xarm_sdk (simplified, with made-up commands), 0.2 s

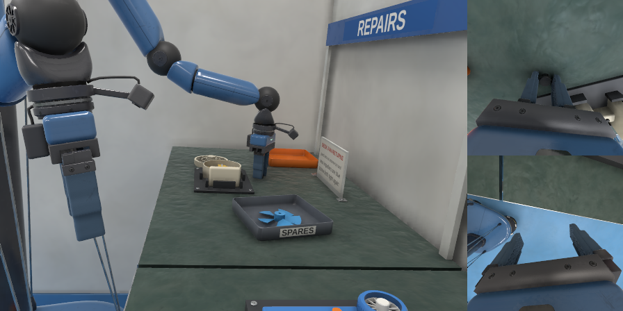R 451 -442 146, 17 -2 -98, 62 -78 12, 94. L 577 281 15, -1 0 -100, -21 -98 0, 29. Base. Camera 700 -825 335, -18 95 -24, 98 20 7
right.set_servo_cartesian([450.6, -441.9, 146.3, 172.9, -7.2, 39.3])
right.set_gripper_position(850)
left.set_servo_cartesian([576.9, 281.3, 14.9, -180.0, 0.5, -12.0])
left.set_gripper_position(259)
base.move(0.0, 0.0, 0.0)

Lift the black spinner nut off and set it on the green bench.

right.set_servo_cartesian([450.4, -442.0, 146.4, 172.9, -7.2, 39.3])
left.set_servo_cartesian([576.1, 281.0, 14.8, -180.0, 0.5, -12.0])
left.set_gripper_position(342)
base.move(0.0, 0.1, 0.0)
